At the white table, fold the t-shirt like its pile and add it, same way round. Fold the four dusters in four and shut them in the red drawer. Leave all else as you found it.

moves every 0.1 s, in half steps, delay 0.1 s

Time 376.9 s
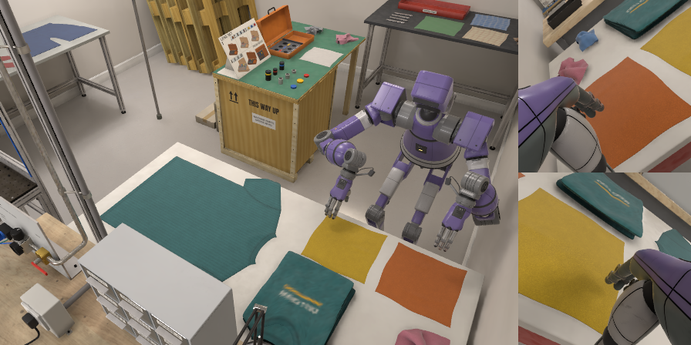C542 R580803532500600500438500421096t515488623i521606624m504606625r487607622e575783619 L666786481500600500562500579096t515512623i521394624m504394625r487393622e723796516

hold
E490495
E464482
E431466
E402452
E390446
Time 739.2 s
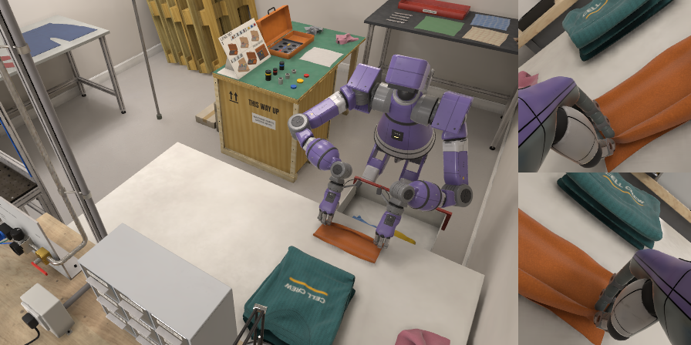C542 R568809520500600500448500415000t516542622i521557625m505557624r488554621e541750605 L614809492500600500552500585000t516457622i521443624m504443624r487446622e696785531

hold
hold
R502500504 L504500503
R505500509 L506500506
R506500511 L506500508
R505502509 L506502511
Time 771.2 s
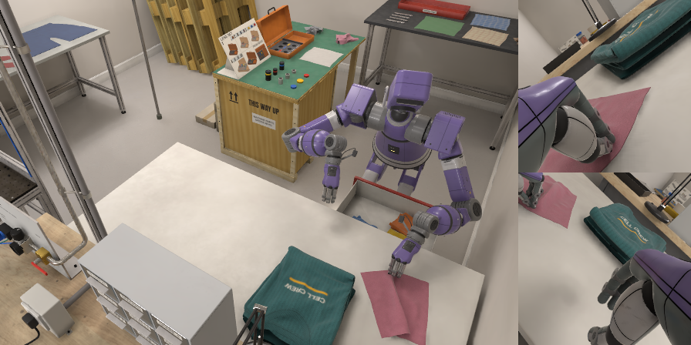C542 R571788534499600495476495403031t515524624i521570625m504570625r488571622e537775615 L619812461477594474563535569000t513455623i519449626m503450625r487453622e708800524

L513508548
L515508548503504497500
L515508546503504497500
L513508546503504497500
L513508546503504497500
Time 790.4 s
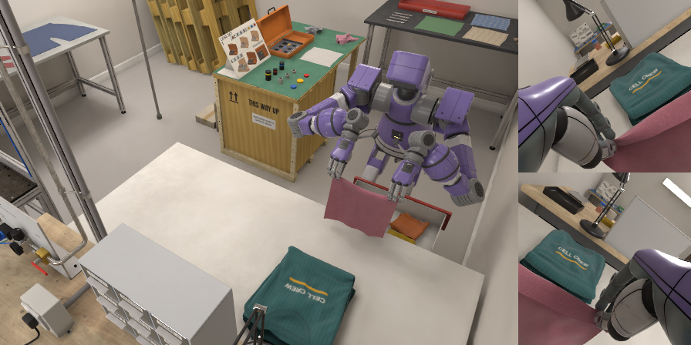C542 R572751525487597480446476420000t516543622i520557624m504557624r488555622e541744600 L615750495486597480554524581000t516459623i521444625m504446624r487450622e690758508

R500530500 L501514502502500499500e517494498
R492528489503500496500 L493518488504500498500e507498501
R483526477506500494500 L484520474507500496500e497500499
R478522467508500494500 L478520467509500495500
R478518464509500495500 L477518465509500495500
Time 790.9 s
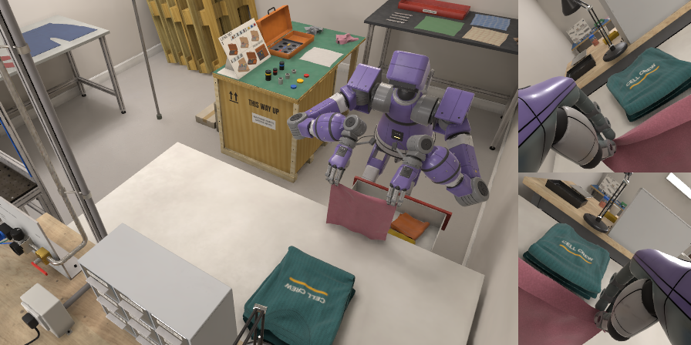C542 R570757523489598482445479419000t516543622i520557624m504557624r488555622e541746601 L614754493488598483554521581000t516459623i521444625m504446624r487450622e692758508

R477518465509500495500 L477520465509500495500
R478520467506500494500 L478520467508500494500
R478520467506500494500 L479522468506500494500
R479522468506500494500 L479522468507500496500
R482522471507500496500 L482522471507500496500
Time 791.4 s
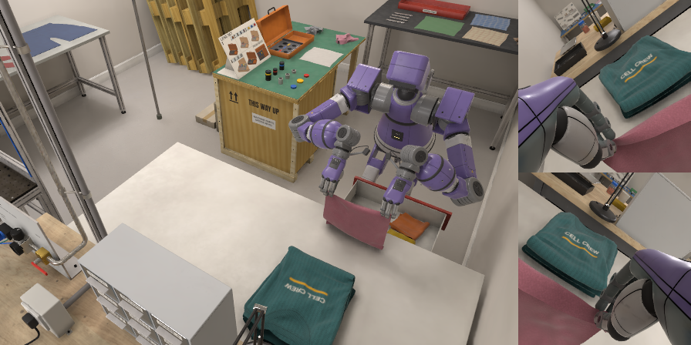C542 R564763513494599491444489418000t516543622i520557624m504557624r488555622e543747597 L607760484494599491555511583000t516459623i521444625m504446624r487450622e686757508

R485524476507500496500 L484522474505500497500
R488518482 L488520482504500498500
R492514489502500499500 L492514489504500498500
R494506494502500499500 L496508493
R499502498 L499502498
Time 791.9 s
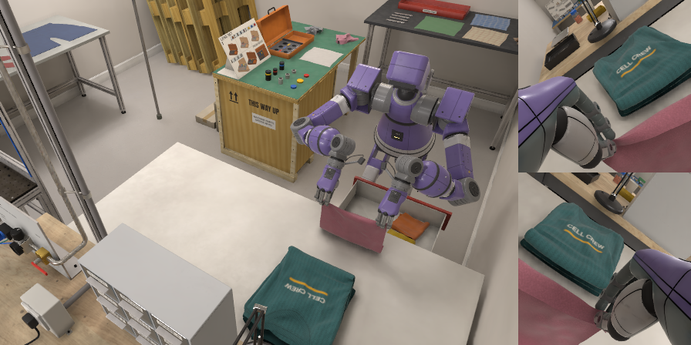C542 R560768508497600495444495417000t516543622i520557624m504557624r488555622e545748595 L604765479497600496556505583000t516459623i521444625m504446624r487450622e684757508

hold
hold
hold
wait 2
R499500498
R497504495 L497504495
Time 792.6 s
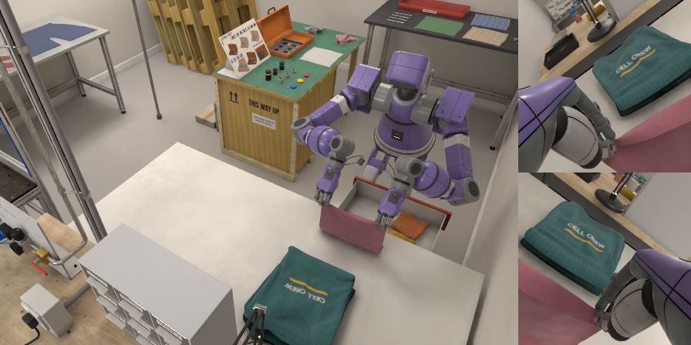C542 R560768508497600496444495417000t516543622i520557624m504557624r488555622e545748595 L604765478497600496556505583000t516459623i521444625m504446624r487450622e684757508

R493510490502500499500 L494512489502500499500
R489520483 L489518483504500498500
R487524475503498496500e505498493 L487524480503500496500
R483530473503498496500 L485528476503498496500
R483530473504498498500 L484532474504498498500
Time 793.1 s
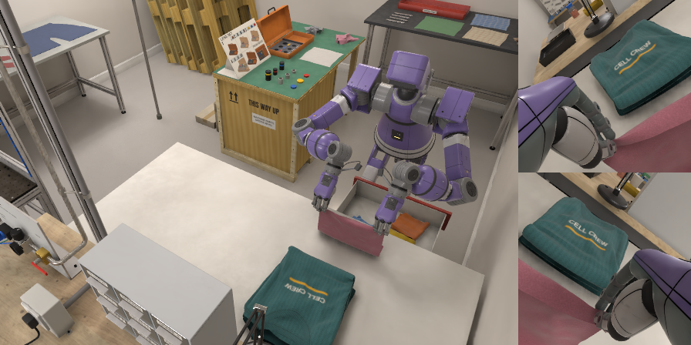C542 R558773504499600498444498417000t516543622i520557624m504557624r488555622e546748593 L602770475499600498556502583000t516459623i521444625m504446624r487450622e682757508

R483534473504500498500 L484534474
R482534471 L484534474502500499500
R480538472500500500500 L484536474
R482536475500498500500 L483536477
R490534485498498501500 L491534487496498502500
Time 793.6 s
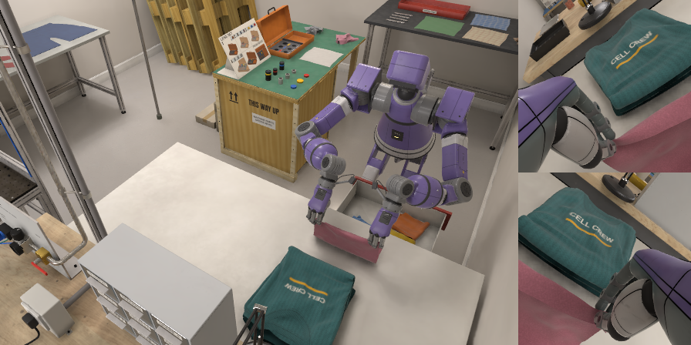C542 R552783496501600500445501416000t516543622i520557624m504557624r488555622e550750589 L597780467500600501555499583000t516459623i521444625m504446624r487450622e677758510

R499530498495498503500 L500528500495498503500
R510522515491498505500 L513522520494498506500
R520514528489500506500 L522516533492498506500
R523512535491500505500 L528512539489498506500e546524509
R524512537491498505500 L526512540491498505500
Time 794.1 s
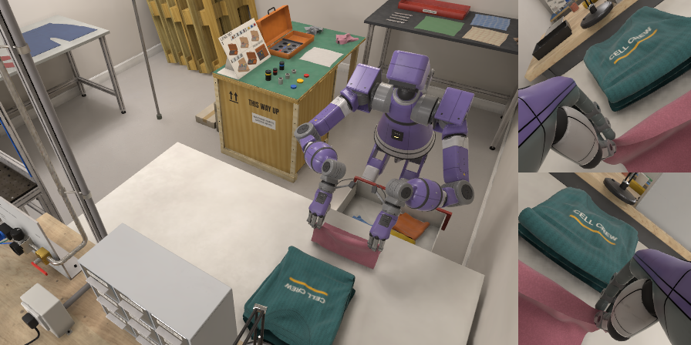C542 R555789499497600494446493416000t516543622i520557624m504557624r488555622e549754593 L599785471496600495553506584000t516459623i521444625m504446624r487450622e682764512

R522514533493498504500e488512533 L524516537493498504500
R521518532496498505500 L523520535495498503500
R519522531497498504500 L522524533496498502500
R521524530 L521528532498500501500
R519526526 L520528528500500500500
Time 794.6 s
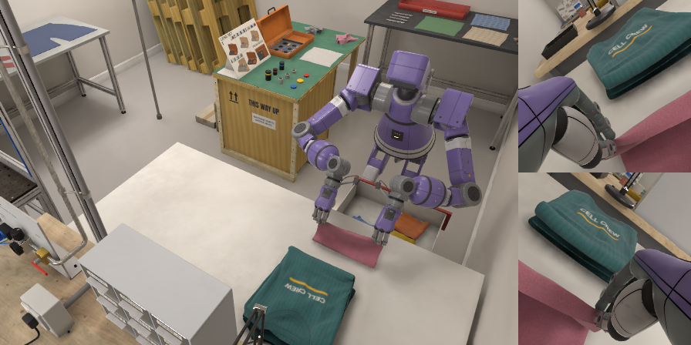C542 R561794508493599489448487416000t516543622i520557624m504557624r488555622e547760603 L606791481493599489552513585000t516459623i521444625m504446624r487450622e694770516

R516528526502500499500 L518532529502500499500
R515528524504498498500 L517532527504498498500
R514528522505498497500 L516534526505498497500
R513530520507500496500 L516536526509500495500
R515530519508500494500 L515538524511500494500
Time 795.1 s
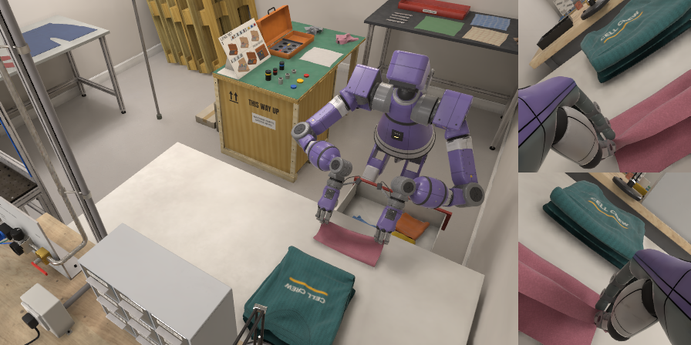C542 R565801514495599491448490415000t516543622i520557624m504557624r488555622e547763607 L611799488495599491551510585000t516459623i521444625m504446624r487450622e699774520

R510530515510498493500 L510536515511498494500
R504528507511498494500 L506536508510498493500
R500524500509500495500 L501528502506500494500e499500498
R500516496505500497500 L499520498505500497500
R498508496 L499510498
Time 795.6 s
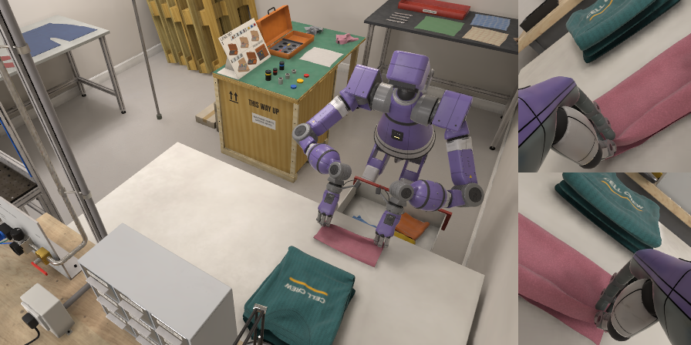C542 R566808516500600499449500414000t516543622i520557624m504557624r488555622e548765608 L613808491500600499551501586000t516459623i521444625m504446624r487450622e700776522

hold
hold
hold
R504500503 L501500502t501488496
R506500506t501505498i500496499m500499500r500502500e495494503 Lt500492497i500507497m500501499r500498500
R504500507t500495501i501502500m500503501r500506500 L504500503t499502500i500499499m500495500r500492500
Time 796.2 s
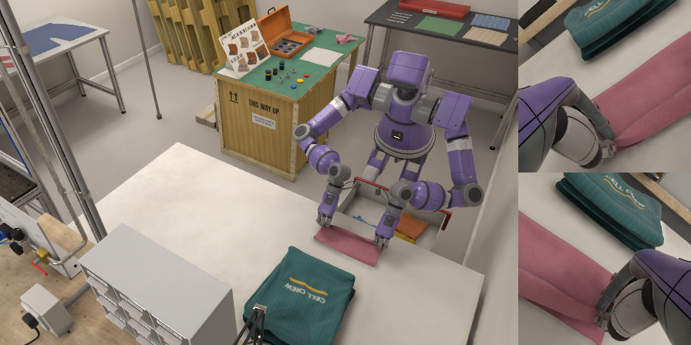C542 R567809516500600500449500414000t516543622i520557624m504557624r488555622e549765607 L613809491500600500551500586000t516459623i521445625m504446624r487450622e699776521

R503500505t499490502i501505501m500505501r500507500 L504500503t499506501i500497500m500495501
R506500506t499483502i501511501m500510501r500509500 L502500504t499513502i500490501m500490501r500491499
R504500507r500509500 L502500504t500513502i500489501m500490501r500489500
R502500504t500492501r500506500 Lm500493500
R501498502t500498500 L500496500
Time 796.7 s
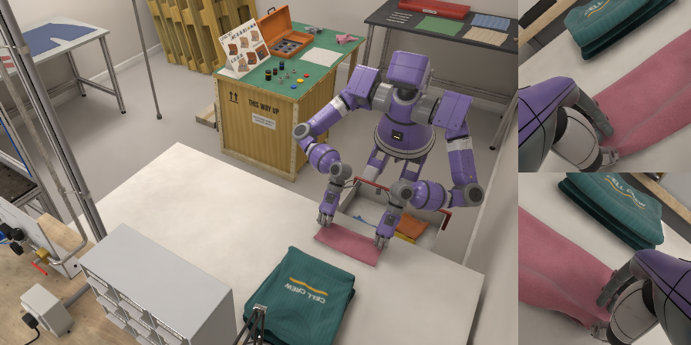C542 R568809518500600500449500414026t515527624i521567625m504567625r488567622e548765609 L614809492500600500551500586022t515471625i521435626m504435625r487436621e700776522

R501484502500498500500t500499500i500501500m500501500r500502500 L501482502498502501500t500501500
R499468503496496502500t500498500i499502500m500502500r500502500 L500466504496502502500r500499500
R500456504495492503500m500502500r500502500 L502458504495502503500
R503452505495488503500t500498500i500502500m500502500r500502500 L505454504493504504500t500499500i500501500r500501500
R505454502492478502500 L512460501493504504500r500501500
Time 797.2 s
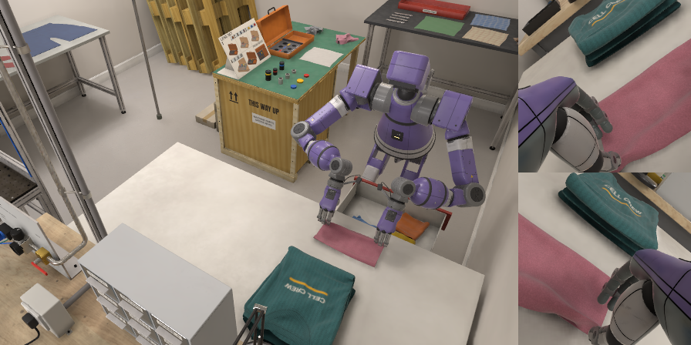C542 R568803519499600497452497412030t515524624i521569625m504569625r488570622e546763609 L614803493499600498552503585025t515473625i521433626m504433625r487433622e700775521

R506458499492470502500t500498500i500502500m500502500r500502500 L519468497491504505500t500498500
R507464496492466502500 L524476494492504506500t500499500i500501500m500501500
R509470495492464502500t500498500i500502500m500502500 L529480491490502507500t500499500i500502500m500502500r500501500
R511480494492464502500r500501500 L529486491491502505500
R512486493492464502500t500498500i500502500m500502500r500502500 L528488494491502505500t500498500i500502500m500502500r500502500
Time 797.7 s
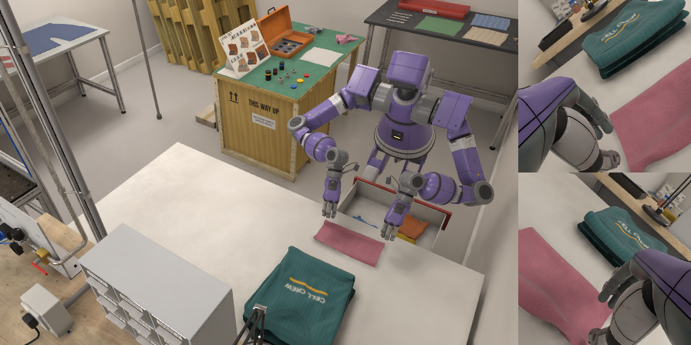C542 R570792518498599490477490403035t515522624i521572625m504572625r488572622e542758614 L619794492493599490554512583022t515472625i521435626m504434625r487434622e708772520

R512494489498466501500e489480501 L525490496492502506500t500495499i500502499m500501500
R513498486502466499500t501497500i500502500m500502500r500502500 L523492497494502506500t500498500i500502500m500502500r500502500
R515500481504466500500 L521492498493500504500t500497499i500502500m500501500r500502500
R516500475504464500500t500497500i500502500m500502500r500502500 L521494500493500504500t500494498i500504499m500502499r500503500
R518500470503464501500r500502500 L521496500493500504500t500499500i500501500m499500500r500502500
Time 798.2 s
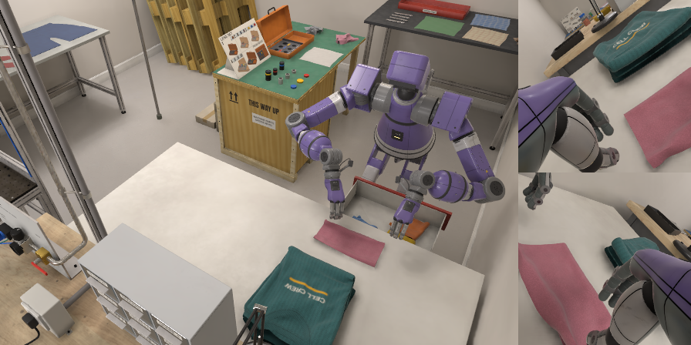C542 R574790514501599489513489401041t515519624i521575625m504575625r487575622e540752611 L626791490488598482555522581015t516468624i521438625m504437625r487437622e720769522

R518500470503464501500t500498500i500502500m500503500r500503500 L522496502494500506500t500496499i500502499m500501499r500502500e531484506
R516500471505466502500i500502500m500502500r500502500 L522496502496500505500t499502501i500500501m500501501
R516498471505466502500t500498500i500503500m500503500r500502500 L520496503495500503500t500501500m500500501r500502500
R515500474503464501500t500498500r500502500 L517500502495500503500t500496499i500503499m500501500r500502500
R516504475503464501500t500497500i500502500m500502500r500502500 L517500502493500504500t500498501i500503500m500504500r500503500
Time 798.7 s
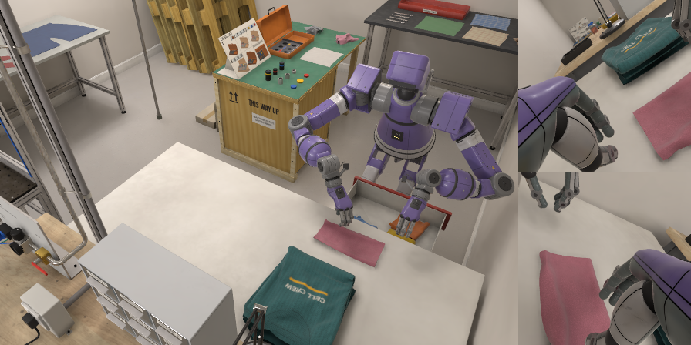C542 R578790507503600493541493409046t515516624i521578625m504578625r487578622e543750602 L631790490485596477554528580012t515466624i521440626m504438625r487439622e726766524

R515504476502464504500i500502500r500502500 L518500504495500503500t500499500m500501499
R513506477502464504500t500497500i500502500m500502500r500502500 L518500504496500505500t500496499i500503499m500502499r500503500
R513510477504464503500i500502500m500502500r500502500 L515502503496500505500t500499500i500502500m500504500
R513514477505466504500t500498500i500502500m500502500r500502500 L515502503495500503500t500498500i500502500m500501501r500504500
R511514478503468505500t500498500i500502500m500502500r500502500 L515500503496500502500t500502501i500499501r500502500
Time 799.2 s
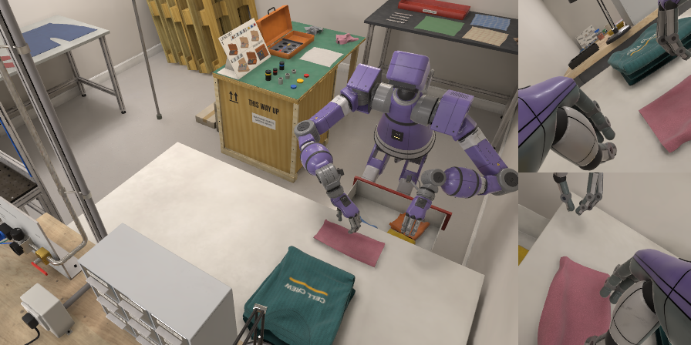C542 R582792500503600498572497431054t515512624i521581625m504581625r487581622e551749587 L636790491481594472552534578003t515462623i521444625m504442625r487444622e734763527

R510514481502470504500t500498500i500502500m500502500r500502500 L514500504496500502500t500498501i500504500m500504500r500505500
R508510485501476502500 L509500504496500502500i500504500m500505500
R506508490501484502500r500501500 L506500503t500496500i500505500m500505500
R503504496501492502500 Li500501500m500501500
R502502499 Lt500493498i499504499m500502499
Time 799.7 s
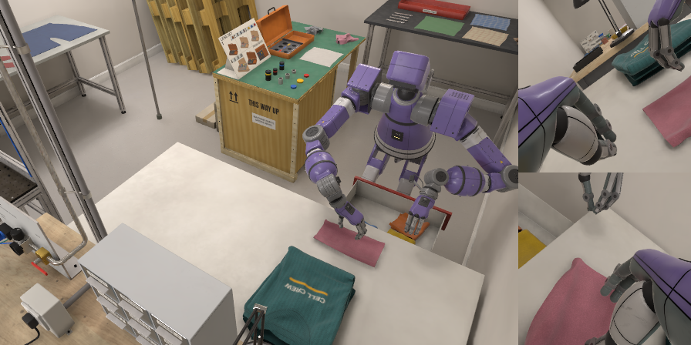C542 R584795496501600500585499447058t515511624i521583625m504583625r487583622e557748579 L638790492479593469552537577000t515460625i521448626m504446625r487449622e737761529

L500500500t501487495i499508497m500504498
Lt502483493i499511496m500505498
Lt501492497i500506497m500502499
Lt501498500i500503499m500499501e497522515
Le490546532
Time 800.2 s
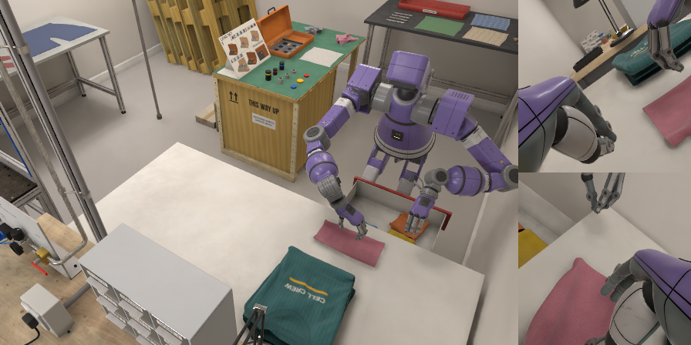C542 R584795496500600500586500448058t515510624i521583625m504583625r487584622e557748579 L638790492479593469552537577000t514456623i521448626m504449624r487449622e737761529

Lt501498499e487558543
L500500500m500501500e480562547
L499500498498500501500e473566551
Le467564554
Le460564557
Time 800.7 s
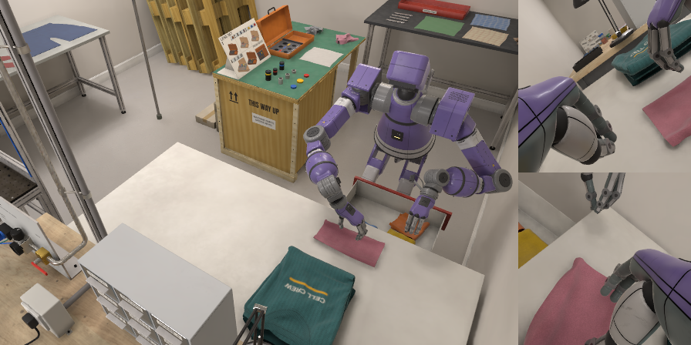C542 R584795496500600500586500448058t515510624i521583625m504583625r487584622e557748579 L638790492479593469552537577000t515458624i521448626m504449625r487449622e733775540

Le456554553
hold
Le489512513
hold
hold
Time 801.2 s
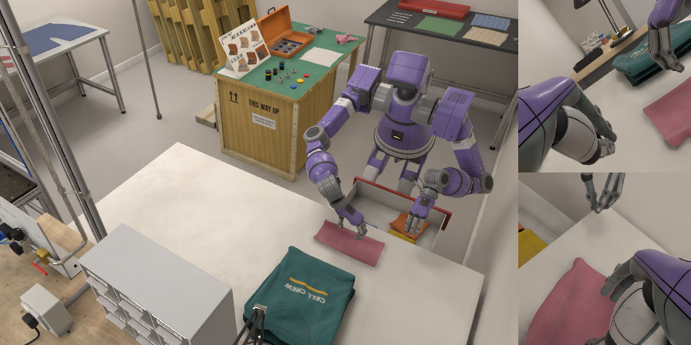C542 R584795496500600500586500448058t515510624i521583625m504583625r487584622e557748579 L638790492479593469552537577000t515458624i521448626m504449625r487449622e725786550

R500504500
R503510501
R505518502
R505524502e501506502
R503526501
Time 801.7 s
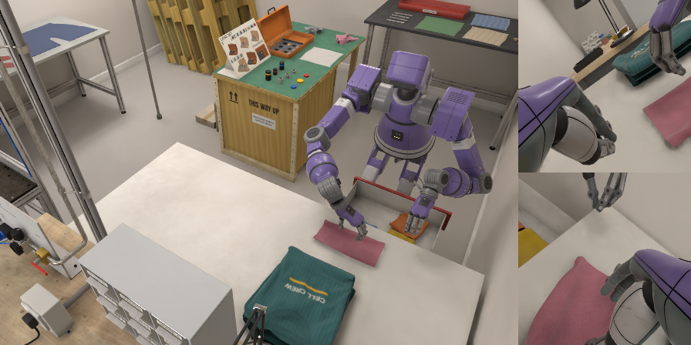C542 R585797496500600500586500448058t515510624i521583625m504583625r487584622e558749579 L638790492479593469552537577000t515458624i521448626m504449625r487449622e725786550

R503528501500502500500
R503530501 Lt501496500i499504499
R503530501
R503530501 Lt501496499
R502530499 Li500503499
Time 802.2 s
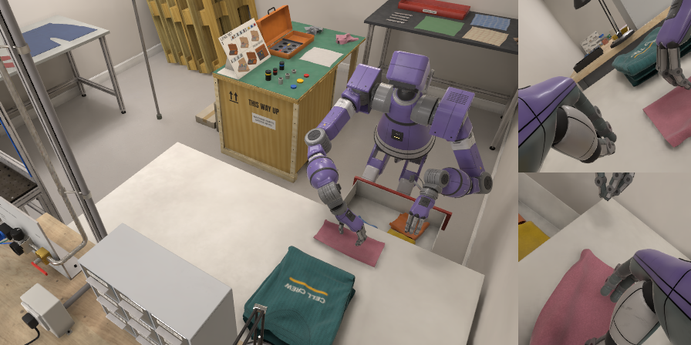C542 R586805497500600500585500448058t515510624i521583625m504583625r487584622e559752579 L638790492479593469552537577000t514458624i521448626m504449625r487449622e725786550

R500528500
R500528500
R500520500
R500512500
R498508501
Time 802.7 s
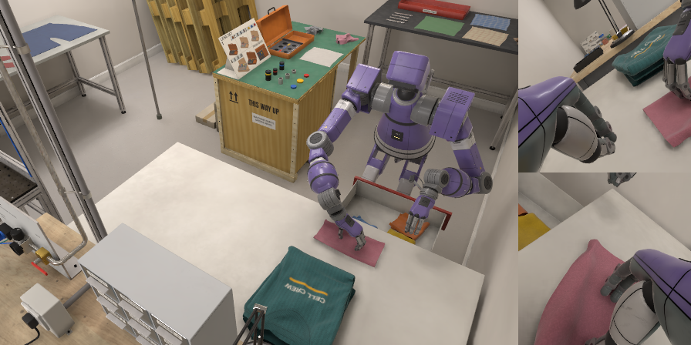C542 R586812497501600500585500448058t515510624i521583625m504583625r487584622e561755579 L638790492479593469552537577000t515458624i521448626m504449625r487449622e725786550

hold
hold
Rt500504500i500498500m500499500r500495500
Rt500510500i500495500m500498500r500494500 L500500500
Rt501515499i500492500m500496500
Rt501516499i500492500m500495500r500497500 Lt500496499
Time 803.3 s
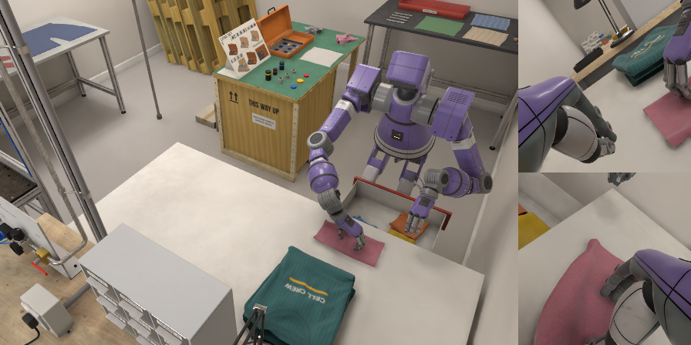C542 R586812497500600500585500448053t515514624i521580625m504582625r487579622e561755579 L638790492479593469552537577000t515458624i521448626m504449625r487449622e725786550

Rt501515498i500491499m500494499r500496500
Rt500508499m500494500r500494500
Rt500502500m500495500r500493500
Rt500498500i500497500 Lt501497499i500503499
Rt500496501i500500501r500499500
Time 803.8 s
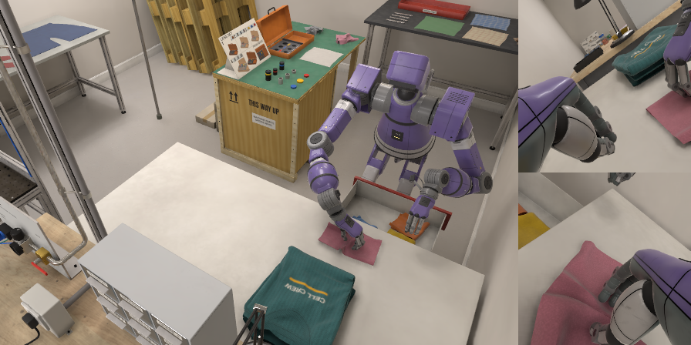C542 R586812496501600500585499448029t516529623i521571624m504574624r487571622e561755579 L638790492479593469552537577000t514457624i521448626m504449625r487449622e725786550

Rt499492502i500503501m500502501r500504500
Rt499490502i500505501m500503501r500506500
Rt499490501r500505500
Rt500490500i500505500m500502500
Rt500491500m500502500
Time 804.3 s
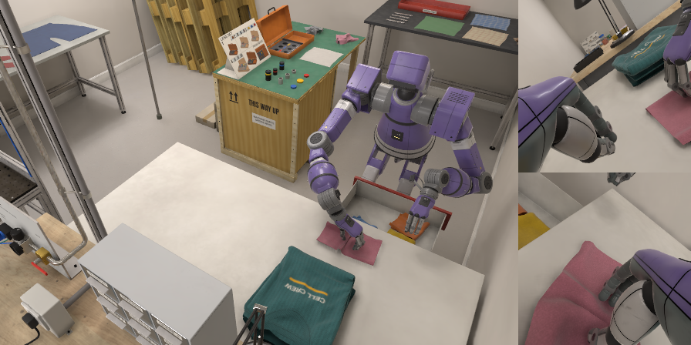C542 R586812496501600500585499448039t515521624i521574625m504575625r487576622e561755579 L638790492479593469552537577000t514458624i521448626m504449625r487449622e725786550

hold
Rt500500501i500499500m500499500r500498500
Rt500507500i500497500r500495500
Rt501514498i500493499m500497499r500495500
Rt501519496i500491498m500496499
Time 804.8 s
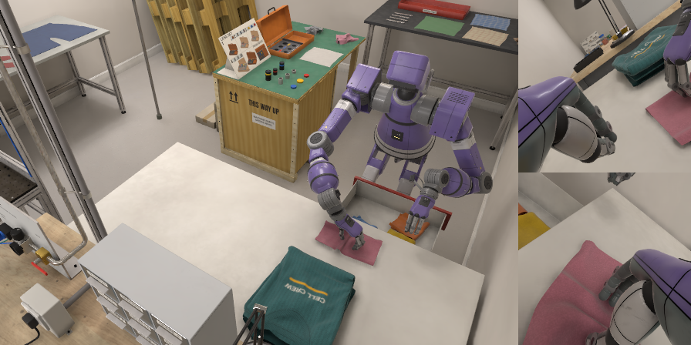C542 R586812497500600500585500448042t515518624i521574625m504575625r487573622e561755579 L638790492479593469552537577000t514458624i521448626m504449625r487449622e725786550

Rt501517497i500492499m500495500r500497500
Rt501510498i500493499m500495500r500497500
Rm500496500r500496500
Rt500504500i500495500m500495500r500495500
Rt500501500m500497500
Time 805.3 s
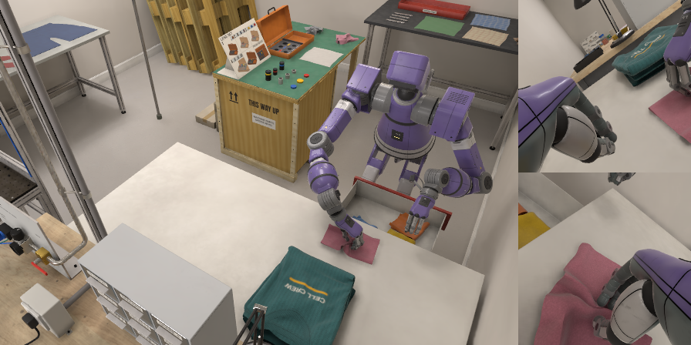C542 R586812496501600500585499448014t516537621i521564624m504567624r487567622e561755579 L638790492479593469552537577000t514458624i521448626m504449625r487449622e725786550

Rt500504499i500495500m500496500r500496500
Rm500497500r500497500
Rt500505499i500496499m500497500r500497500
Rt500505499i500496499m500497500r500497500
Rt500505499i500496499m500497500
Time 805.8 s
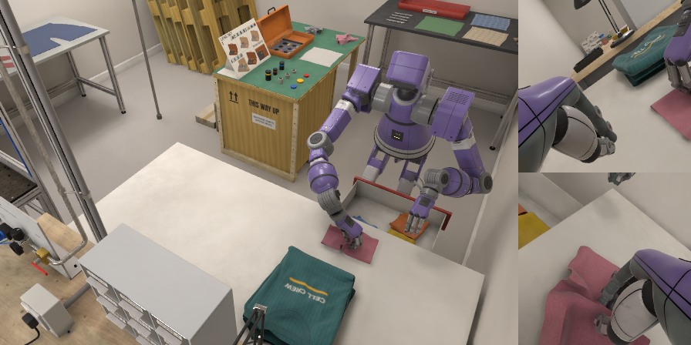C542 R586812497501600500585499448006t516541621i521560624m504563624r487561622e561755579 L638790492479593469552537577000t514458624i521448626m504449625r487449622e725786550

Rt500505499i499496499m500497500r500498500
Rt500505499i499495499m500497500r500498500
Rt500506498r500498500
Ri500494499m500497500r500498500
Rt501507498r500498500
Rm500497499
Rt501508498i500494498m500497499r500498500
Ri500493498m500497499
hold
Rt501508497r500499500
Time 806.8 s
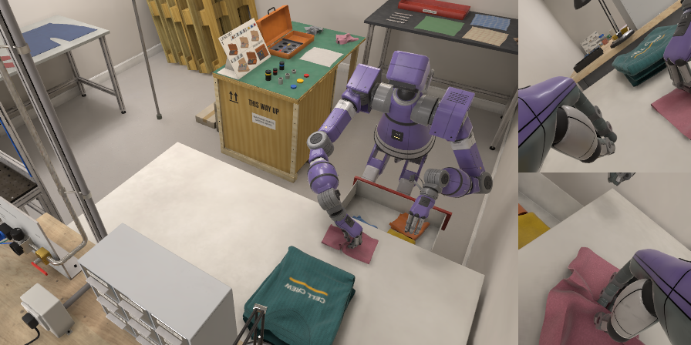C542 R586812497501600500585499448001t516542622i521558625m504558624r487555622e561755579 L638790492479593469552537577000t514458624i521448626m504449625r487449622e725786550

Rt501509497i499492498m500497500r500499500
hold
Rr500499500
Rt501510496i500491497m501496499r500498500
hold
Rt501511496
Lt501496499
hold
hold
hold
hold
hold
hold
hold
hold
hold
hold
Lt500497499
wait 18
Lt501496499
hold
hold
Lt501497499
hold
hold
hold
Rt500508498i499493498m500497499
Rt500505498i500495498m500498499
Rt500504498m500499499
Rt499500500i500498499m500501500r500503500
Rt499494501i500502500m500503500r500507500
Rt499492502i500503501m500504501r500508500
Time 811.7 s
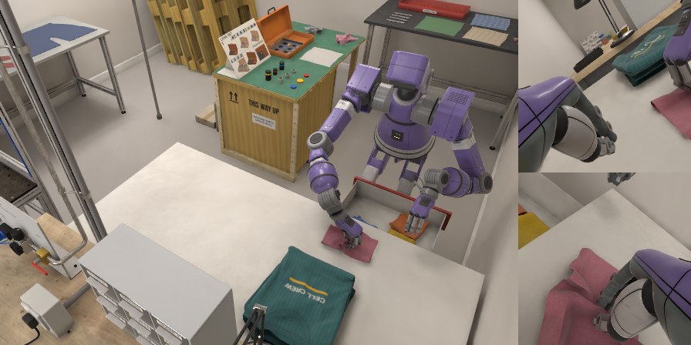C542 R586812496501600500585499448003t516540623i521558625m504558624r487556622e561755579 L638790492479593469552537577000t514457624i521448626m504449625r487449622e725786550

Rt499492502i500504501
Rt499493501m499503501
Rt499489501i500508501m499506501r500504500
Rt500489501i500508501m499507501
Rt500490501i500508501
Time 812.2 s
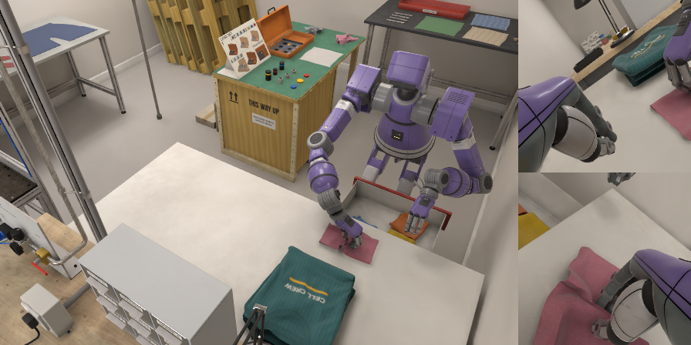C542 R586812496501600500585499448016t515531624i521562625m504563625r487563622e561755579 L638790492479593469552537577000t514457624i521448626m504449625r487449622e725786550

Rm500504501
Rt500492500i500508500m500506500r500504500
Rt500493500i500508500
R501506502m501505500
Rt500497500r500499500
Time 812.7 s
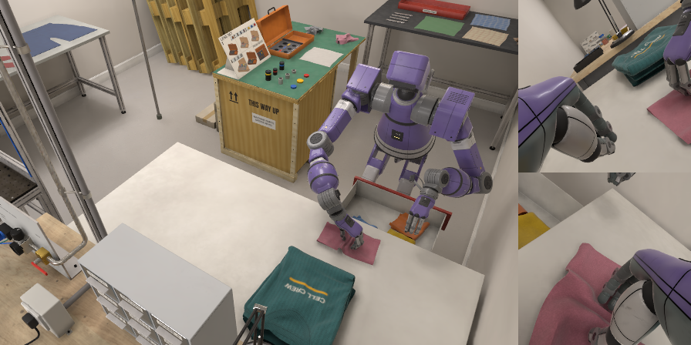C542 R586812496500600500585500448034t515522624i521571625m504571625r487569622e561755579 L638790492479593469552537577000t514457624i521448626m504449625r487449622e725786550

Rt501508499i500496499m500498499r500496500
R498506501t502516497i500491498m500495499
Rt502519496i500489498m500494499
hold
Rt500505499i500497500
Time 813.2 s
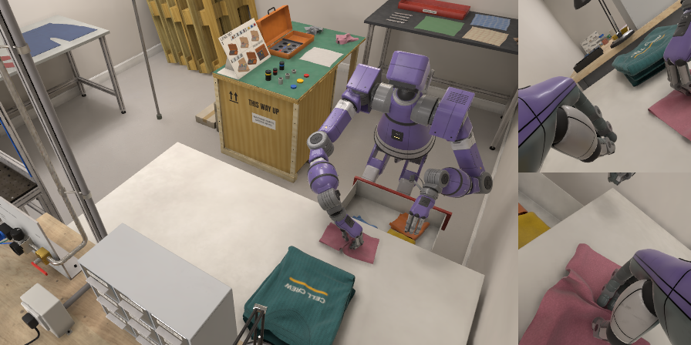C542 R586812496500600500585500448010t516539621i521562623m504565624r487565622e561755579 L638790492479593469552537577000t514457624i521448626m504449625r487449622e725786550

Rt499495502i500503501m500502501r500503500
Rt499486504i500508502m500505502r500506500
Rt499484504i500509502m500506502r500507500
Rt499487502i500509501m500506501r500504500
Rt499490501i500507501m500505501
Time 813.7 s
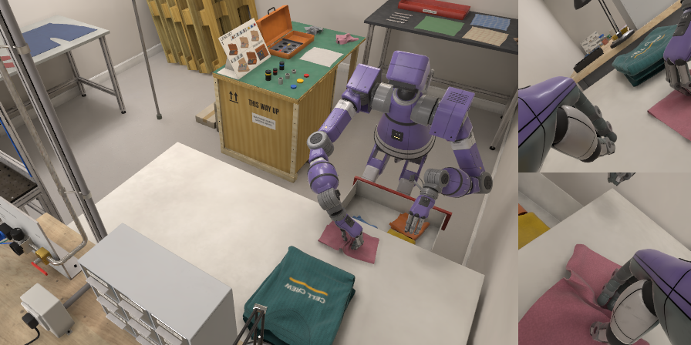C542 R586812496501600500585499448026t515528624i521568625m504569625r487571622e561755579 L638790492479593469552537577000t514457624i521448626m504449625r487449622e725786550

Rt500491501
Rm500503501
Rt500491500i500506500m500506500r500504500
Rt500491500m500506500
Rm500505500
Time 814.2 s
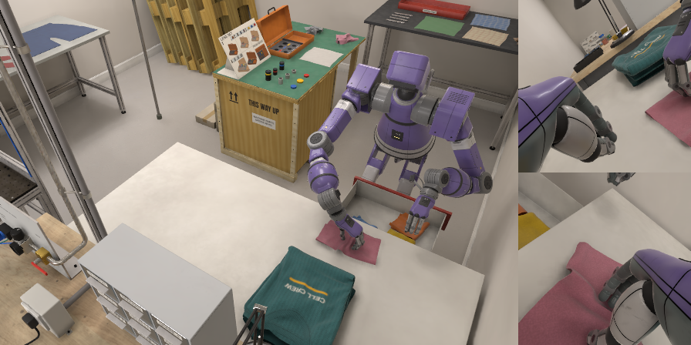C542 R586812496500600500585500448041t515519624i521575625m504574625r487574622e561755579 L638790492479593469552537577000t514457624i521448626m504449625r487449622e725786550

hold
Rt501494500i500505500m500506500r500503500
hold
Rt501492499i500508500m500508500r500506500
Rm499507500
